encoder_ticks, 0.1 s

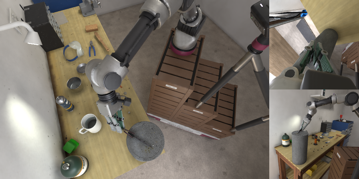R joints -73 39 70 34 55 62, 426 637 1029, -35 44 -83, -17 -90 -41, 10. Camera 301 731 1611, 18 -43 -89, -93 -36 -2
1221,2490,2846,2437,2675,2755,10

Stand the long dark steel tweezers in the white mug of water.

1221,2490,2846,2437,2675,2755,0
